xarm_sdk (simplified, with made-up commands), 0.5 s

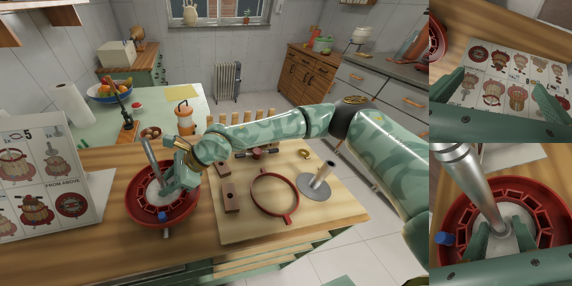R 444 52 920, 6 74 -67, 100 -7 1, 38. L 383 356 1142, 17 0 -99, 0 100 0, 110. Base. Head -16 43. Camera 171 -22 1316, 70 -20 -69, -27 -96 0
right.set_servo_cartesian([444.5, 51.6, 920.3, 179.4, -47.9, 86.5])
right.set_gripper_position(297)
left.set_servo_cartesian([382.7, 356.4, 1142.3, 179.9, 9.9, 180.0])
left.set_gripper_position(850)
base.move(0.0, 0.0, 0.0)
head.move(-15.6, 43.3)

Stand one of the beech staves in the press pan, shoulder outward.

right.set_servo_cartesian([443.7, 47.6, 922.4, 179.6, -47.8, 86.3])
right.set_gripper_position(358)
left.set_servo_cartesian([382.3, 356.1, 1142.4, 179.9, 9.9, 180.0])
